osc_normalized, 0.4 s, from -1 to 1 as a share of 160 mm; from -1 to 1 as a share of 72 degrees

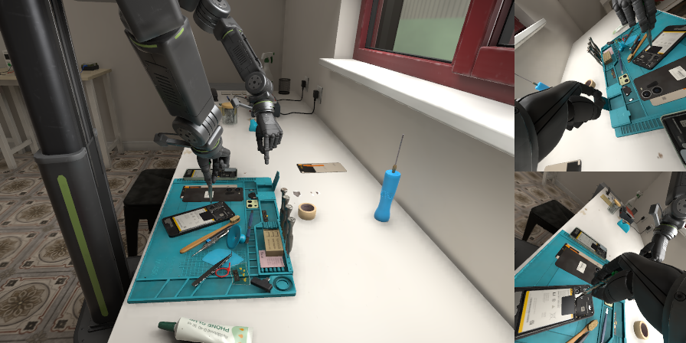R 246 -257 851, -1 2 -100, 39 92 1, 1, tips 11 32 104, 20 47 106, 5 45 105, -8 34 52, -18 34 47. L 421 -120 842, -6 0 -100, -13 99 1, 0, tips 28 -65 79, 24 -89 104, 5 -33 54, -8 -32 49, -18 -31 46. Base. Camera 189 -866 1180, 25 86 -45, 96 -26 2

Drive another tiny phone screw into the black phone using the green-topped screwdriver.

[0.005, 0.000, -0.004, 0.000, -0.004, 0.649, 1.00, 0.000, 0.000, 0.000, 0.000, 0.000, 0.000, 0.000, 0.000, 0.000, 0.000, 0.000, 0.000, 0.000, 0.000, 0.000, 0.000, 0.000, 0.000, 0.000, 0.000, 0.000, 1.00, 0.000, 0.000, 0.000, 0.000, 0.000, 0.000, 0.000, 0.000, 0.000, 0.000, 0.000, 0.000, 0.000, 0.000, 0.000, 0.000, 0.000, 0.000]
